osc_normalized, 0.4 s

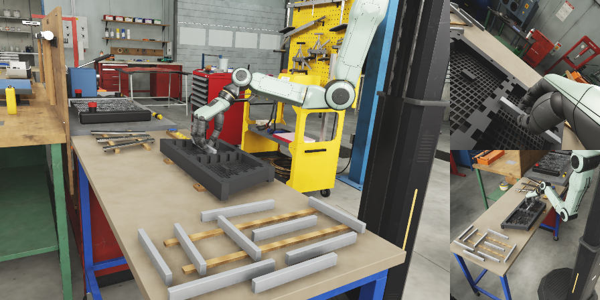R 586 -31 75, 6 2 -100, 91 41 6, 7, tips 20 44 148, 30 70 150, 8 69 150, -13 51 68. Base. Camera 667 1161 398, -12 -95 -28, -99 11 5

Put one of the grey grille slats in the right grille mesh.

[-0.003, 0.004, -0.056, -0.005, 0.000, 0.000, 1.00, 0.000, 0.000, 0.000, 0.000, 0.000, 0.000, 0.003, -0.003, -0.006, 0.000, 0.000, 0.000, 0.000, 0.000, 0.000]
